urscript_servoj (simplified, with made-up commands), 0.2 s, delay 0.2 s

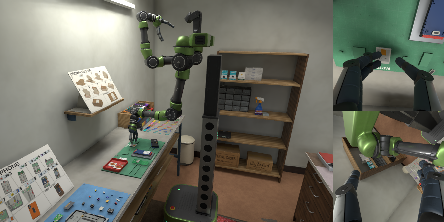R joints -34 80 95 7 100 -3, 306 -112 1761, -57 -42 -71, 50 51 -70, 126, tips 0 -75 146, 12 74 147, -12 74 147. L joints -11 3 84 -39 -95 -79, 486 208 916, 0 -1 -100, -1 100 -1, 32, tips 0 25 146, 12 -24 147, -12 -24 147. Torso joints 823. Base. Camera -202 1627 1694, 26 -91 -31, -96 -28 2
right: servoj([-0.5953, 1.3919, 1.6621, 0.1202, 1.7532, -0.0565])
right: rq_move(0)
right: set_thumb([0.000, -0.075, 0.146])
right: set_index([0.012, 0.074, 0.147])
right: set_middle([-0.012, 0.074, 0.147])
left: servoj([-0.1931, 0.0603, 1.4735, -0.6765, -1.6603, -1.3797])
left: rq_move(191)
left: set_thumb([0.000, 0.025, 0.146])
left: set_index([0.012, -0.024, 0.147])
left: set_middle([-0.012, -0.024, 0.147])
set_torso([0.823])
set_base([0.000, 0.000, 0.0000])

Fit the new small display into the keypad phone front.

right: servoj([-0.5964, 1.3922, 1.6625, 0.1187, 1.7528, -0.0569])
left: servoj([-0.2366, 0.0999, 1.3827, -0.6775, -1.6364, -1.3198])
set_base([0.000, 0.000, -0.0003])
